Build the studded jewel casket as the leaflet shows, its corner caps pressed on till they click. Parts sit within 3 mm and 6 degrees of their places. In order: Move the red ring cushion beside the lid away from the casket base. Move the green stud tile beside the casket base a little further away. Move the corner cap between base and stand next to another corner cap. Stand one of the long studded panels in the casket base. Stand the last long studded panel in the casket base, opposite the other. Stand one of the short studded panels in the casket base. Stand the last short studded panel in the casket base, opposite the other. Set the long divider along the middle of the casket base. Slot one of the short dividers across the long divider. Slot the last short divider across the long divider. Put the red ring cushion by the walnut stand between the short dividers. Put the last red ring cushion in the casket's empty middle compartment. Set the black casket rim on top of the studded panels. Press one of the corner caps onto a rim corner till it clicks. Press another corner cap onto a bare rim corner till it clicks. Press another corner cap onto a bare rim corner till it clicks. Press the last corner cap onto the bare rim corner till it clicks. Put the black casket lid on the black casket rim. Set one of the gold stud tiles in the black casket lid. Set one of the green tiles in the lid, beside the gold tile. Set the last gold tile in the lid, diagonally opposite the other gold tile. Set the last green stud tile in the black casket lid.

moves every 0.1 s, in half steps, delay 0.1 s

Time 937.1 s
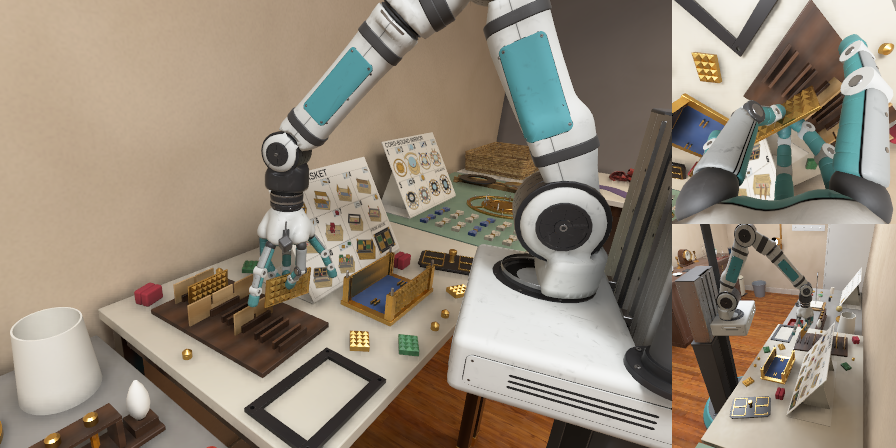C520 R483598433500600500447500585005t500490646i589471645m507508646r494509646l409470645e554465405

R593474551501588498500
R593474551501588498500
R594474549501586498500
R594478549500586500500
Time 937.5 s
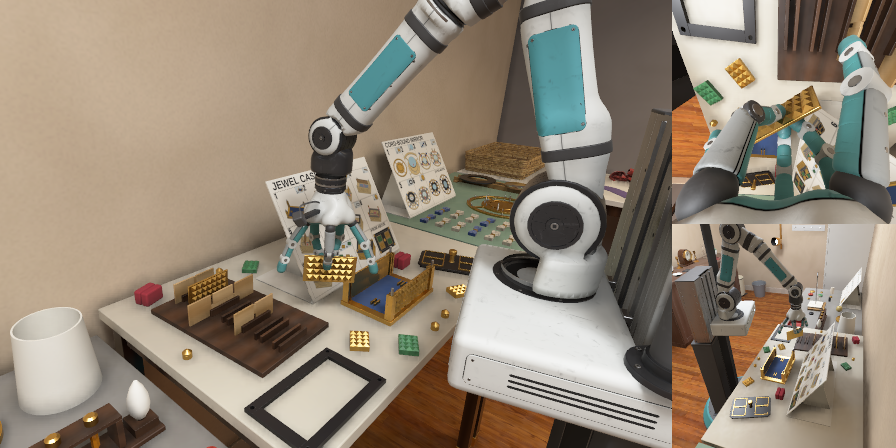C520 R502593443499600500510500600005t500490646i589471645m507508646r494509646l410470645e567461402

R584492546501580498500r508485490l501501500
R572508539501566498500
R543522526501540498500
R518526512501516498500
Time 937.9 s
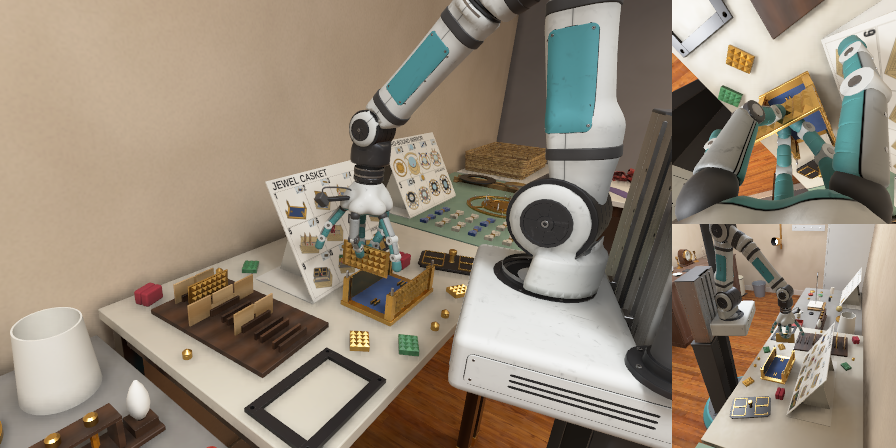C520 R519592452499600500559501581005t500490646i589471645m507508646r494509646l411471645e572460401

R505518503501504498500
hold
hold
R500498500
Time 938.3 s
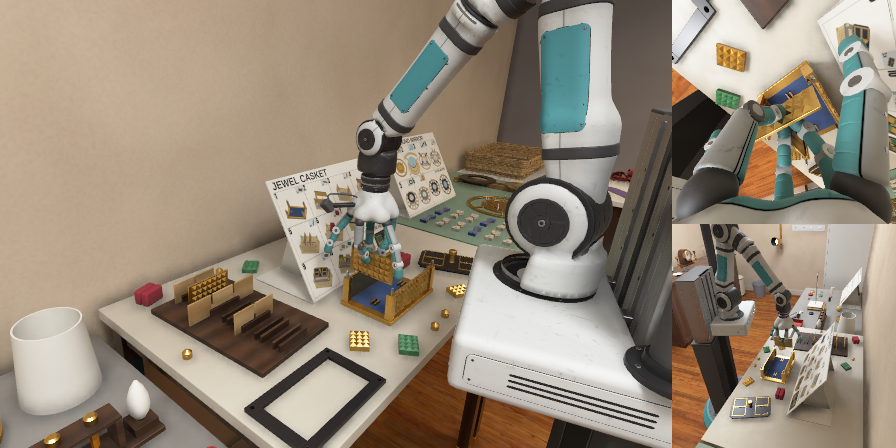C520 R520596453500600500562500578005t500490646i589471645m507508646r494509646l411471645e571461403

hold
hold
hold
hold
R502498501496500500500m493486490r508484489
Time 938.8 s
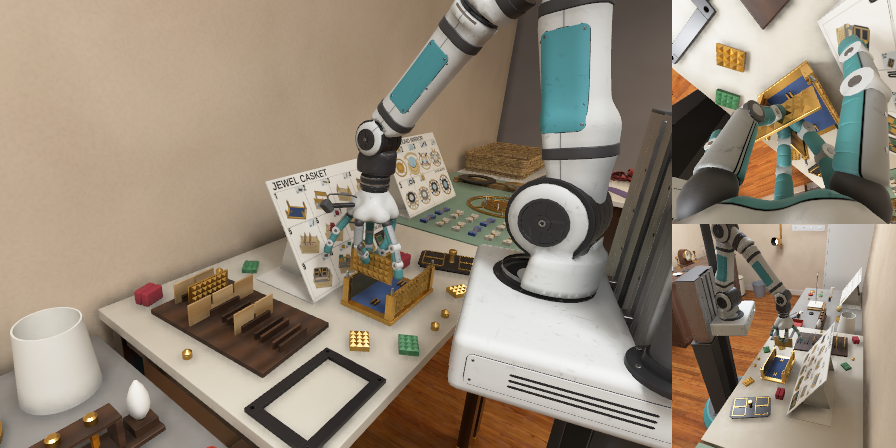C520 R519596453500600500562500578005t500490646i589471645m507508646r494509646l411471645e571461403

R501498503493502501500
R500498504491502500500
R500498504491502500500
R501506503
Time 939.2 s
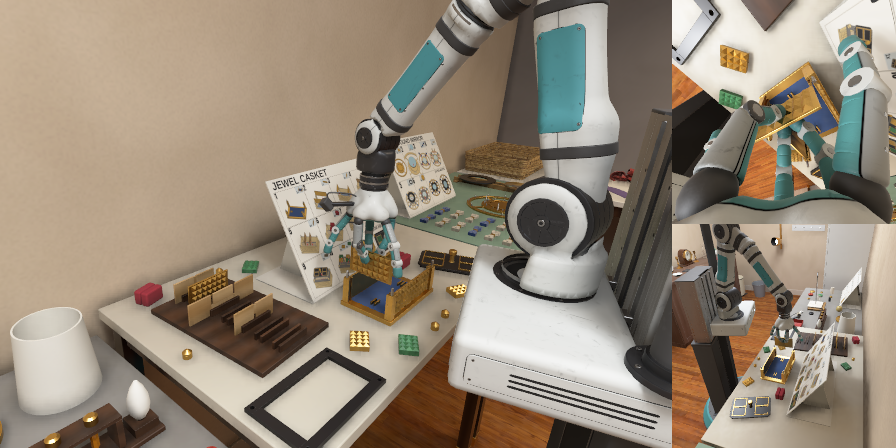C520 R519596454500600494563505577005t500490646i589471645m507508646r494508646l411471645e569461405

R502516501497500501500
R503520499499500502500
R503520499499500502500
R503516499499500502500
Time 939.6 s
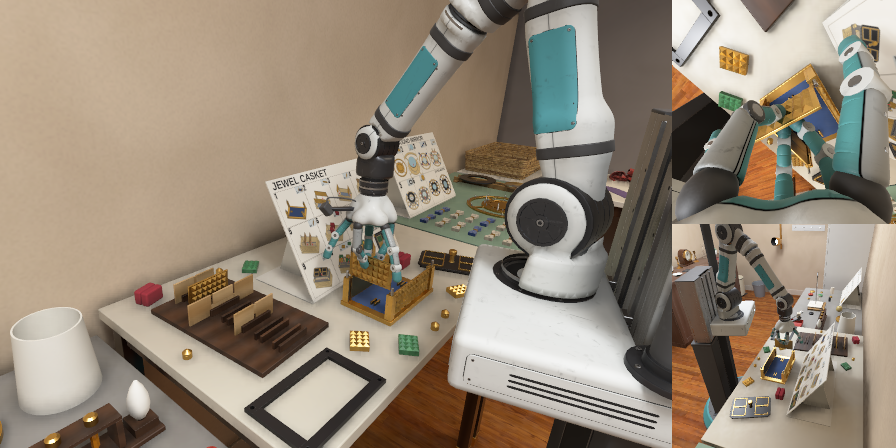C520 R519600453499600493563506577005t500490646i589471645m507508646r494508646l411471645e566462408

R502512501
R502510501
R502510501
hold
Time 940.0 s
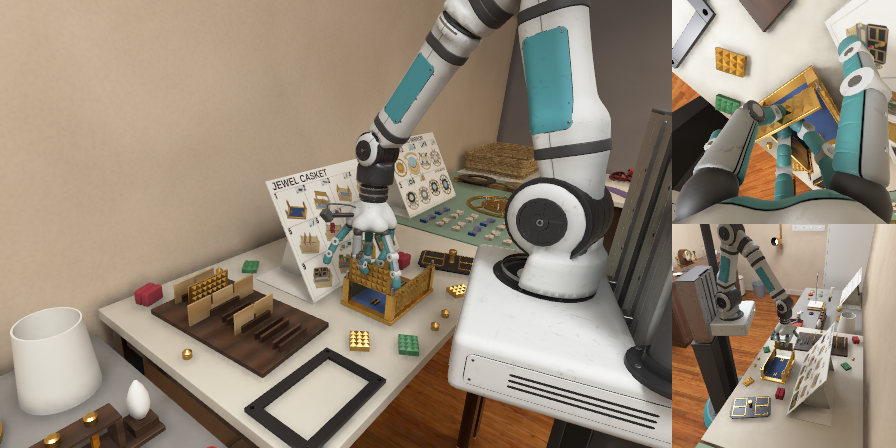C520 R519603454499600493563506577005t500490646i589471645m507508646r494508646l411471645e565463410

hold
hold
R502512501
R502528501
